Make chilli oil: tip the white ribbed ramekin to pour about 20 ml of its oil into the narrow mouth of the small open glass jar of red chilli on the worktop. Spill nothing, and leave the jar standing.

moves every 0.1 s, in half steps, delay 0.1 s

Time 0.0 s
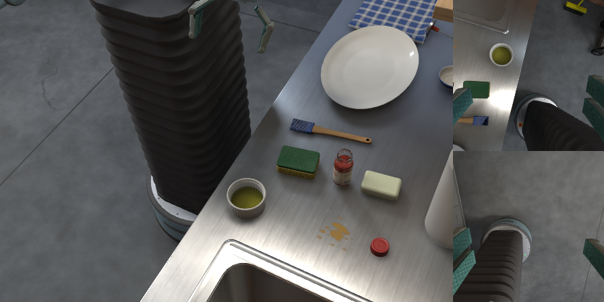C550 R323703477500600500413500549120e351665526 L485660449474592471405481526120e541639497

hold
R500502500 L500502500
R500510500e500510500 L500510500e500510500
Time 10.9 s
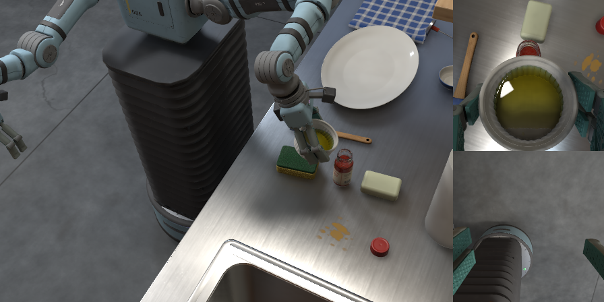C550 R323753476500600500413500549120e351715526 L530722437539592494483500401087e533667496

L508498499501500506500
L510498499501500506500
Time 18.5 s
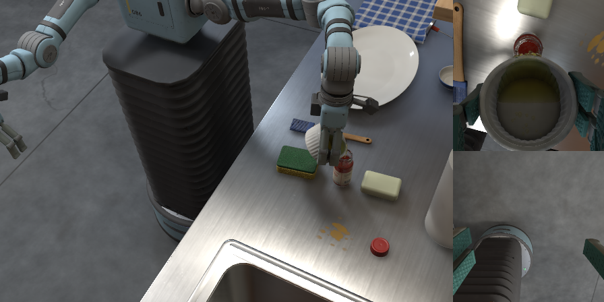C550 R323753476500600500413500549120e351715526 L535724437496600500483500401087e537675496

L500498500502500502500
L500498500500500504500
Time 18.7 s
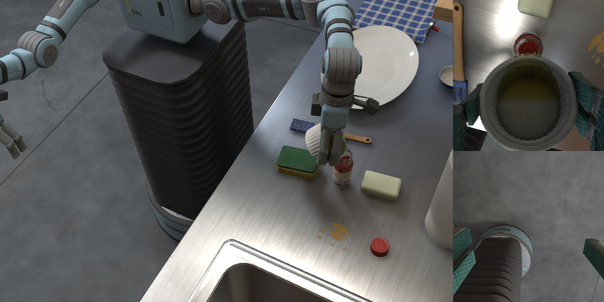C550 R323753476500600500413500549120e351715526 L535724437495600501483501401087e536674496

hold
hold
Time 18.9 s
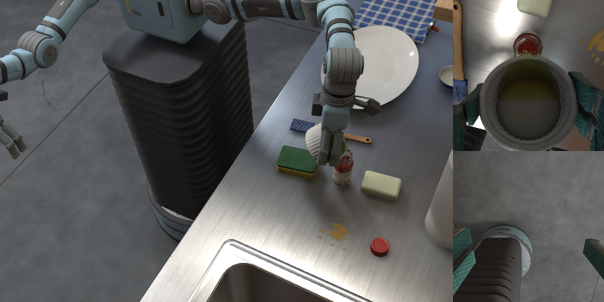C550 R323753476500600500413500549120e351715526 L535724436494600501483500401087e536674496

hold
hold
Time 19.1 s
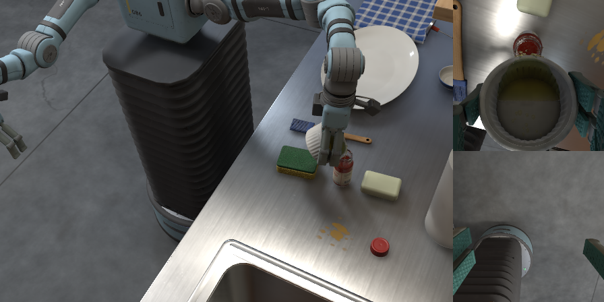C550 R324753477500600500413500549120e351715526 L536724436494600501483500401087e536674496

hold
hold
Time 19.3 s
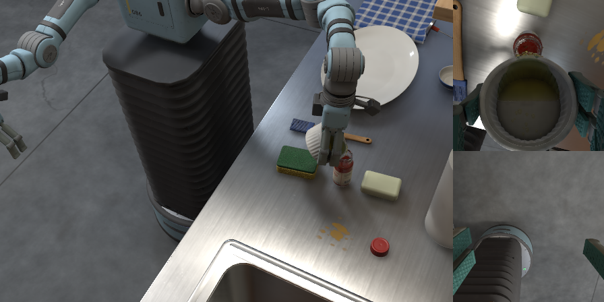C550 R323753476500600500413500549120e351715526 L535724436494600501483500401086e536674496

hold
hold
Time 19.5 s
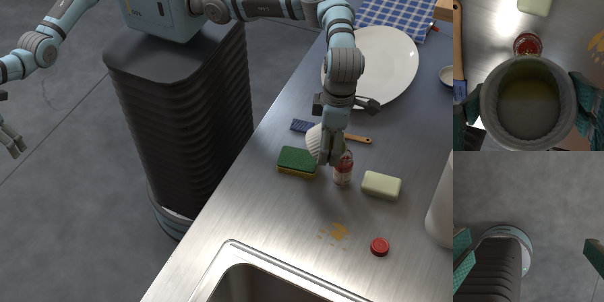C550 R323753476500600500413500549120e351715526 L535724436494600501483500401086e536674496

hold
hold
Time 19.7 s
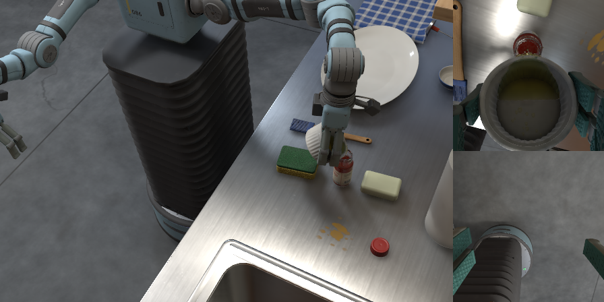C550 R323753476500600500413500549120e351715526 L535724436494600501483500401086e536674496

hold
hold
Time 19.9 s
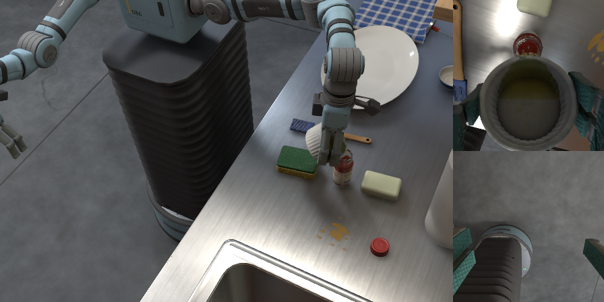C550 R323753476500600500413500549120e351715526 L535724436494600501483500401086e536674496

hold
hold
